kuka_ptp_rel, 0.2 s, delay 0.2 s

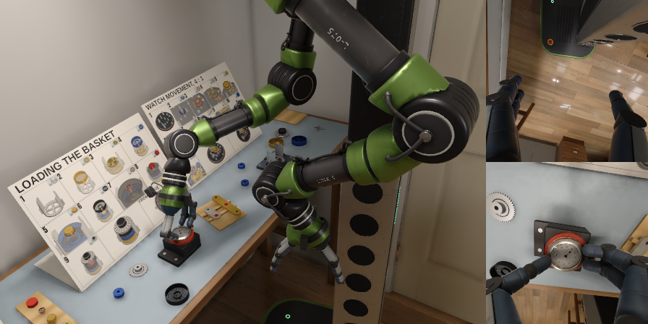R joints -54 7 77 29 -55 131, 327 190 903, 0 0 -100, 4 -100 0, 41, tips 0 -29 129, 12 29 131, -12 28 131. L joints -11 -60 119 9 -97 11, -16 222 914, 2 -1 -100, -100 -4 -2, 126, tips 0 75 145, 12 -74 147, -12 -74 147. Torso joints 823. Base. Camera -200 901 1649, 36 -77 -53, -92 -38 -7

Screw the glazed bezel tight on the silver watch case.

R: PTP_REL {A1 0.04, A2 -0.02, A3 0.05, A4 0.01, A5 -0.05, A6 -0.02}
R: GRIP(45.4)
R: SET_thumb({thumb_x 0.0, thumb_y 0.8, thumb_z 0.9})
L: PTP_REL {A1 -0.08, A2 0.00, A3 -0.01, A4 0.05, A5 0.01, A6 0.07}
